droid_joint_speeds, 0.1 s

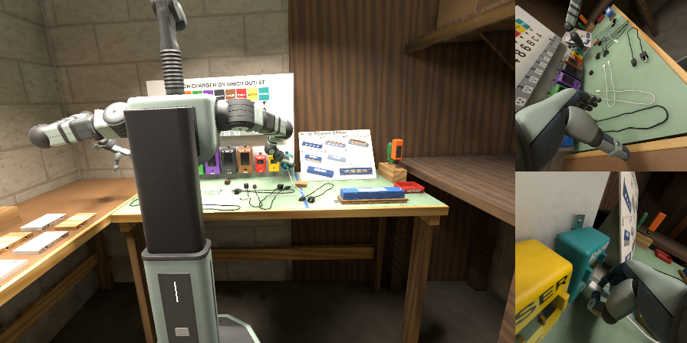R joints 70 38 97 56 55 54 8, 637 -414 58, 45 -2 -89, 7 -100 6, 3, tips 16 27 91, 15 48 92, 5 38 52, -8 36 47. L joints 140 103 52 112 79 -24 -137, 332 381 174, 0 -1 -100, -43 90 -1, 81, tips 13 10 103, 18 -89 104, 3 -90 105, -11 -90 102. Torso joints 828. Base. Camera -859 -319 447, 97 6 -25, 5 -100 -5

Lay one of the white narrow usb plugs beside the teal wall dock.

[0.01, 0.12, 0.16, -0.04, -0.02, -0.44, -0.04, 1.00, 0.000, 0.000, 0.000, 0.000, 0.000, 0.000, 0.000, 0.000, 0.000, 0.000, 0.000, 0.000, 0.00, 0.01, 0.01, 0.02, 0.01, 0.01, 0.02, 0.00, 0.000, 0.000, 0.000, 0.000, 0.000, 0.000, 0.000, 0.000, 0.000, 0.000, 0.000, 0.000, 0.000, -0.002, -0.001, -0.01]
